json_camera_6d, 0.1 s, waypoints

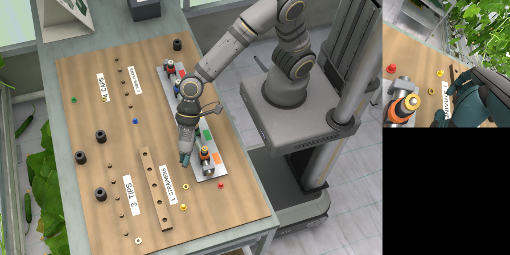R -8 86 1218, 3 57 82, -25 80 -54, 17, tips 14 19 91, 14 60 91, 5 37 62. Base. Camera 1135, 0 -57 -82
{"arm": {"position": [-0.008, 0.086, 1.218], "rotation": [0.967, 0.192, -0.167, -0.253, 0.802, -0.541], "gripper": 0.017, "thumb": [0.014, 0.019, 0.091], "index": [0.014, 0.060, 0.091], "middle": [0.005, 0.037, 0.062]}, "base": [0.000, 0.000, 0.000]}

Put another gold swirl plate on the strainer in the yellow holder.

{"arm": {"position": [-0.015, 0.145, 1.233], "rotation": [0.974, 0.182, -0.132, -0.224, 0.805, -0.549], "gripper": 0.018, "thumb": [0.013, 0.019, 0.091], "index": [0.014, 0.060, 0.092], "middle": [0.005, 0.037, 0.062]}, "base": [0.000, 0.000, 0.000]}
